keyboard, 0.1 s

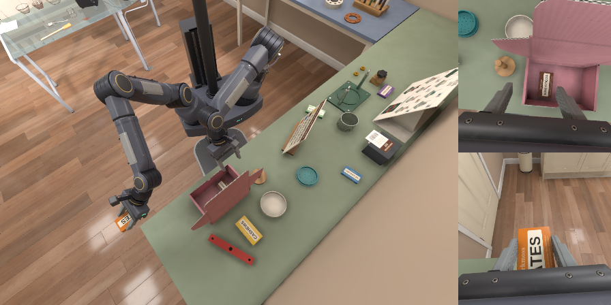R -431 808 151, -57 68 -45, -66 -6 75, 54. L -35 782 370, 25 93 -28, -75 0 -66, 72. Base. Camera 1028, -5 88 47, 100 5 0

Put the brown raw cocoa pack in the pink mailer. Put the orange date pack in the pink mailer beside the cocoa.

R> d14 f3 w4 q4 x6 L> d15 r15 w7 k1
